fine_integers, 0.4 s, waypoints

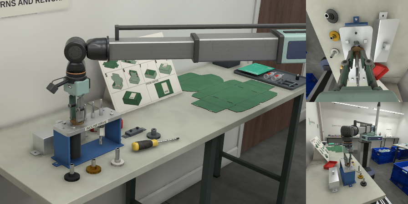R 772 -629 932, 0 0 -100, 0 -100 0, 19. Camera 1678 520 1581, -69 -62 -38, -68 73 5
77250,-62948,93189,-31387,-11,-11,1928

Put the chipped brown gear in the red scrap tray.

77188,-62888,98436,-31404,-120,12,1613
